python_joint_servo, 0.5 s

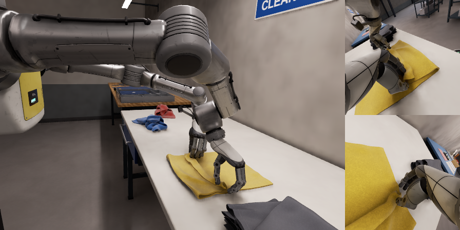R joints 89 39 -110 72 -103 72 -71, 685 -228 850, -16 0 -99, 57 -81 -9, 32, tips 15 26 134, 25 75 136, 7 74 136, -11 75 131. L joints 76 25 -79 54 128 -68 -66, 680 21 851, -20 0 -98, 16 99 -4, 31, tips 15 -27 134, 24 -74 135, 7 -75 135, -11 -75 131. Torso joints 734. Base. Camera 309 -734 1227, 33 91 -24, 94 -33 3
right.servo_j([1.560, 0.688, -1.923, 1.253, -1.797, 1.263, -1.242])
right.gripper.move(0.032)
right.move_thumb(0.015, 0.026, 0.134)
right.move_index(0.025, 0.075, 0.136)
right.move_middle(0.007, 0.074, 0.136)
right.move_ring(-0.011, 0.075, 0.131)
left.servo_j([1.334, 0.440, -1.376, 0.938, 2.227, -1.179, -1.149])
left.gripper.move(0.031)
left.move_thumb(0.015, -0.027, 0.134)
left.move_index(0.024, -0.074, 0.135)
left.move_middle(0.007, -0.075, 0.135)
left.move_ring(-0.011, -0.075, 0.131)
torso.move(0.734)
base.move(0.000, 0.000, 0.000)

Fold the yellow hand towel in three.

right.servo_j([1.558, 0.672, -1.924, 1.214, -1.841, 1.217, -1.254])
right.move_ring(-0.011, 0.075, 0.132)
left.servo_j([1.340, 0.390, -1.351, 0.815, 2.201, -1.198, -1.170])
left.gripper.move(0.032)
